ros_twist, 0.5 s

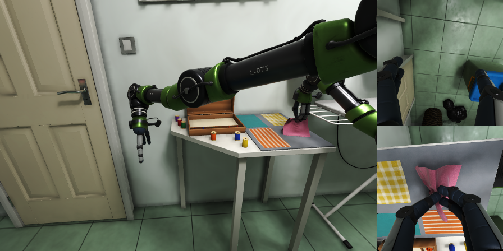R 656 -75 865, 0 0 -100, -100 0 0, 0, tips 0 -7 144, 12 4 146, -12 3 146. L 529 683 818, 0 0 -100, -100 0 0, 126, tips 0 75 145, 12 -74 147, -12 -74 147. Base. Camera -145 524 1200, 92 -5 -39, -7 -100 -4

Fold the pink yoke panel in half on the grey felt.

right_twist: {linear: {x: -0.001, y: -0.001, z: 0.056}, angular: {x: 0.00, y: 0.00, z: 0.00}}
right_gripper: {position: 0.000}
right_thumb: {thumb_x: 0.000, thumb_y: 0.000, thumb_z: 0.000}
right_index: {index_x: 0.000, index_y: 0.000, index_z: 0.000}
right_middle: {middle_x: 0.000, middle_y: 0.000, middle_z: 0.000}
left_twist: {linear: {x: 0.000, y: 0.000, z: 0.000}, angular: {x: 0.00, y: 0.00, z: 0.00}}
left_gripper: {position: 0.126}
left_thumb: {thumb_x: 0.000, thumb_y: 0.000, thumb_z: 0.000}
left_index: {index_x: 0.000, index_y: 0.000, index_z: 0.000}
left_middle: {middle_x: 0.000, middle_y: 0.000, middle_z: 0.000}
cmd_vel: {linear: {x: 0.000, y: 0.000}, angular: {z: 0.000}}
